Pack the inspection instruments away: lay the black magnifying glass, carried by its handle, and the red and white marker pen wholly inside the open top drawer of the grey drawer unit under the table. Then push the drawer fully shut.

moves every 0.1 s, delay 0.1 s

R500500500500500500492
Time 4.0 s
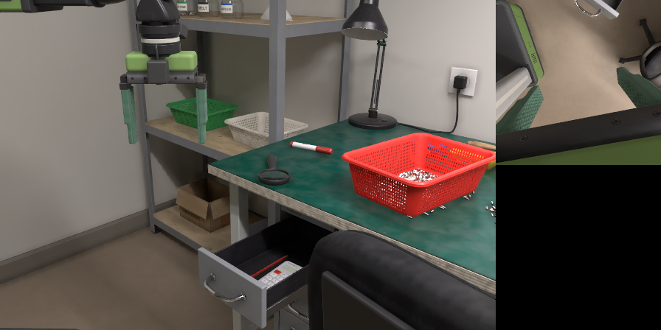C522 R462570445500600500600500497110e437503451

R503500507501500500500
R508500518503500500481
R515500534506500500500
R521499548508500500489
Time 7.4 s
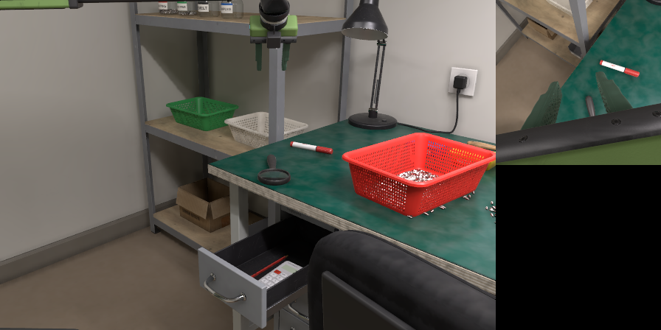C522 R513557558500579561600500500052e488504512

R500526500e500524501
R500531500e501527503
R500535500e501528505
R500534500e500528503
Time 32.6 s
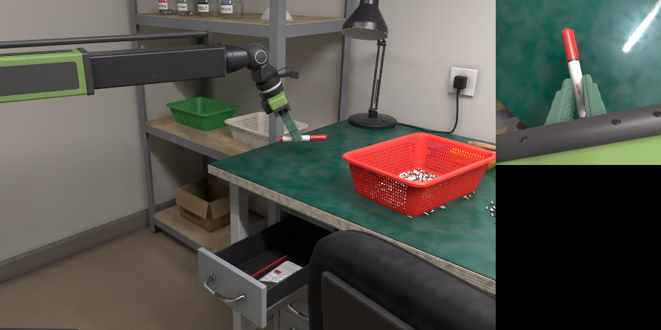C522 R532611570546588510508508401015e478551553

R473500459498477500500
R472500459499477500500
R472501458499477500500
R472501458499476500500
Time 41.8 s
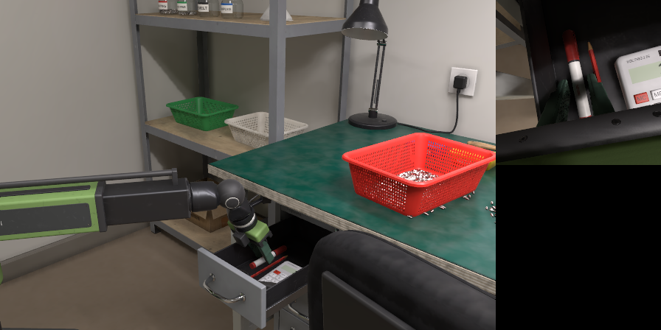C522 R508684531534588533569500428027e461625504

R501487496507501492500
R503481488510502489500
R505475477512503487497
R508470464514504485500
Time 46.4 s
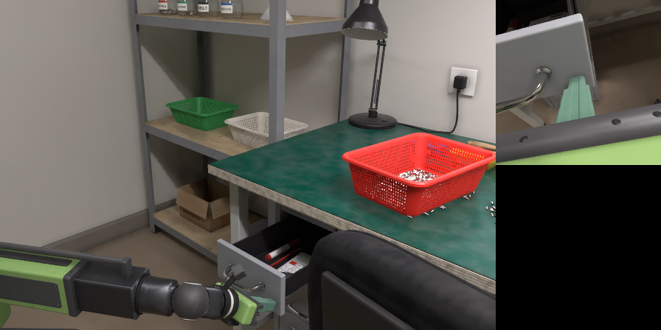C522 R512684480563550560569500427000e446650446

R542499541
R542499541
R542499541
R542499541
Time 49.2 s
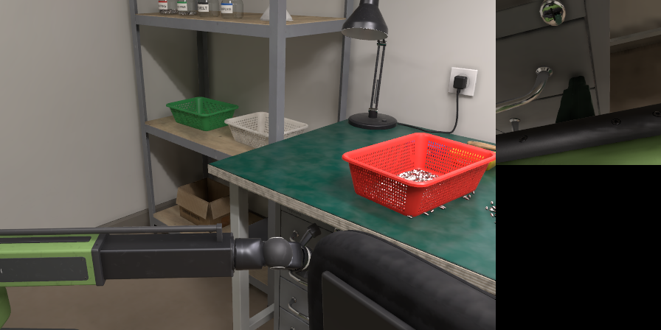C522 R555684521563550559569499428000e488650480

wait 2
R498500499500500500510
R491500492500500500506
R481500483500500500512
R469499471
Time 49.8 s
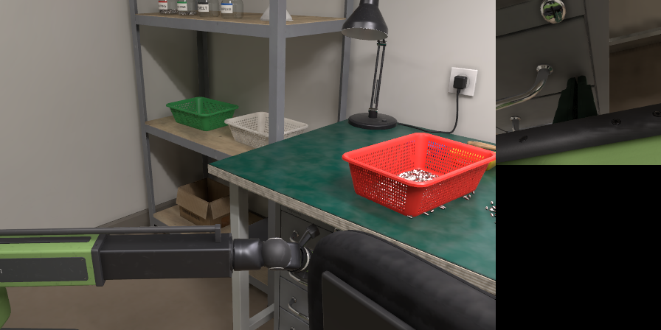C522 R554684519563550559569499428002e487650480

R460500461500500500540
R455500456500500500536
R453500455500500501540
R456500459500500500540
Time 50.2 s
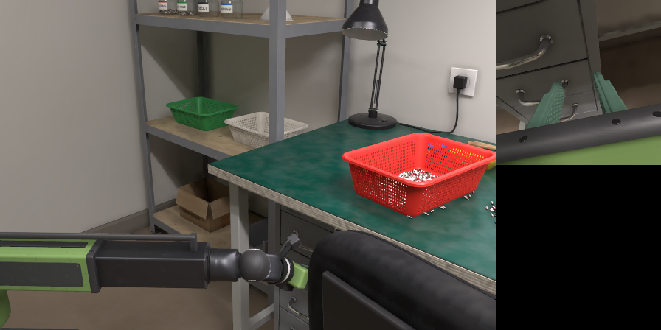C522 R540683506563550559569499427052e475650470

R461500463500500501540
R469500470500500500536
R476501477
R486501486
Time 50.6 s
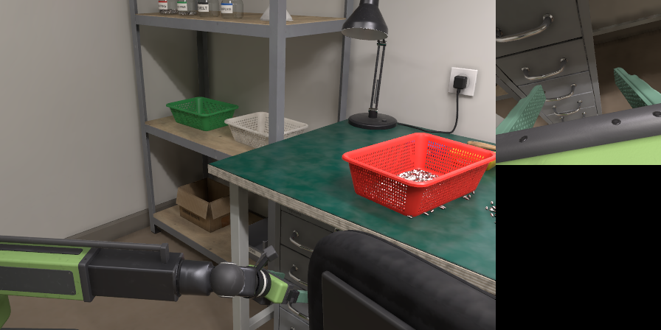C522 R527683494563550559568499427109e461650458

R493501494
hold
hold
hold
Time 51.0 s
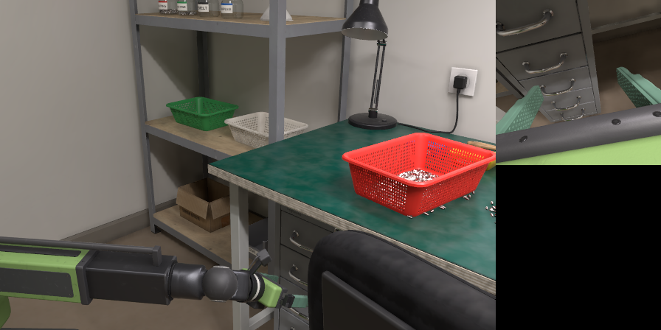C522 R524683492563550559569499427109e457650456

hold
hold
hold
hold
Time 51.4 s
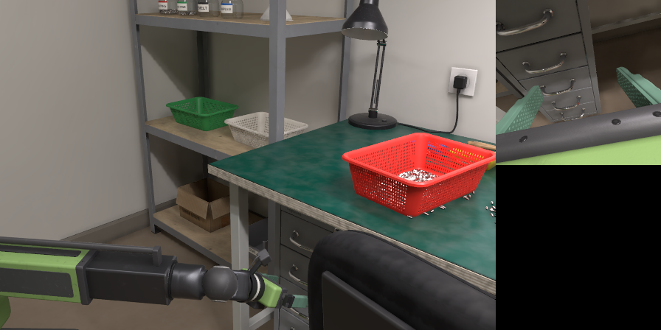C522 R524684492563550559569499427109e457650456

hold
hold
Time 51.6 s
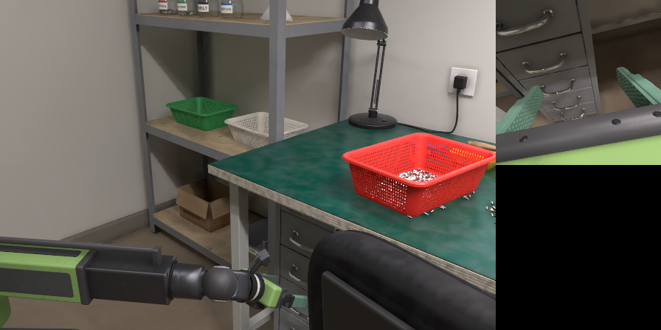C522 R524684492563550559569499427109e457650456

hold
hold
hold
hold
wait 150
done
